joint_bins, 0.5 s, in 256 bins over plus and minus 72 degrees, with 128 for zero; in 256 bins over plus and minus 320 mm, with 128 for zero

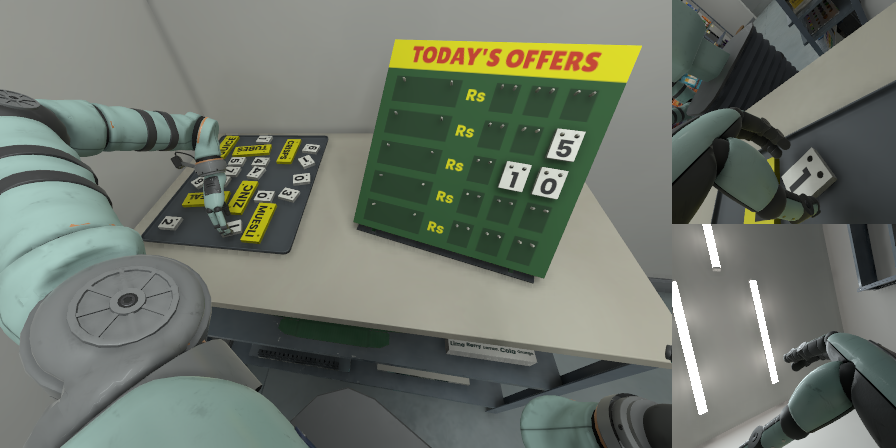R joints 10 11 -36 131 -134 -68 -128, 289 -112 315, 15 44 89, 5 -90 44, 81, tips 13 -10 103, 18 89 104, 3 90 105. L joints 76 108 -104 84 -79 108 -5, 272 557 37, 0 0 -100, 61 79 -1, 52, tips 13 -7 105, 17 -72 105, 4 -72 105. Torso joints 214. Base. Head 39 42. Camera 140 55 483, 46 47 -75, 62 -78 -10

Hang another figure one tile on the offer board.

128 128 128 128 128 128 128 255 128 128 128 128 128 128 128 128 128 125 125 127 127 133 120 130 131 128 128 128 128 128 128 128 128 128 128 128 128 128 128 128
